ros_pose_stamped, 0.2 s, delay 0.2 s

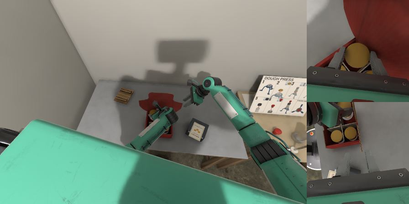R 626 -35 230, -10 47 -88, 98 20 -1, 34. L 552 149 129, 37 56 -74, 83 -56 -1, 57. Base. Camera 125 21 917, 54 17 -83, 29 -96 0
right_pose: {position: {x: 0.6262, y: -0.0353, z: 0.2304}, orientation: {x: -0.613, y: -0.750, z: -0.153, w: 0.193}}
right_gripper: {position: 0.0342}
left_pose: {position: {x: 0.5522, y: 0.1486, z: 0.1288}, orientation: {x: -0.826, y: -0.435, z: -0.314, w: 0.171}}
left_gripper: {position: 0.0570}
base: {forward: 0.0000, left: 0.0000, turn_left: 0.000}

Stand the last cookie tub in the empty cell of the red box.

right_pose: {position: {x: 0.6258, y: -0.0359, z: 0.2304}, orientation: {x: -0.614, y: -0.750, z: -0.153, w: 0.193}}
left_pose: {position: {x: 0.5518, y: 0.1476, z: 0.0761}, orientation: {x: -0.826, y: -0.434, z: -0.315, w: 0.170}}
left_gripper: {position: 0.0535}
